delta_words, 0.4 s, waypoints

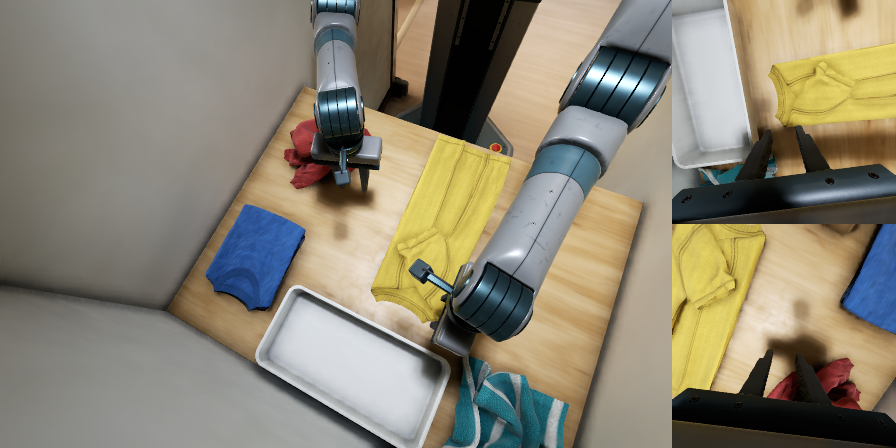R -52 734 350, 1 100 -1, -98 1 17, 41. L 114 700 58, -6 100 3, 45 0 89, 43. Camera 812, -12 94 33, 99 12 0

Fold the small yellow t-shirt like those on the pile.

R right 2 down 11 near 120 tipnear 2 ccw 31 L right 0
